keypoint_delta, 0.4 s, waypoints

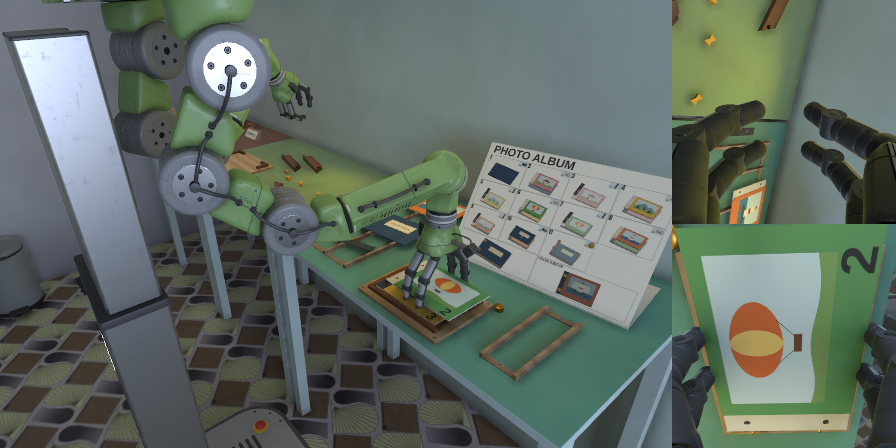R 185 555 777, 0 100 0, -81 0 -58, 120, tips 18 -68 148, 18 68 148, -18 68 147, -18 -67 147. L -127 311 1418, 35 73 58, 45 -68 58, 29, tips 18 23 146, 18 -23 146, -18 -22 146, -18 23 147. Base. Camera 611, -2 46 89, 100 5 0

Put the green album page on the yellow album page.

R480502530489500491513500508t500511502i500483503m500479504r500519503 L499500500503497503499503498t500500500i500500500m500500500r500500499 B500500500
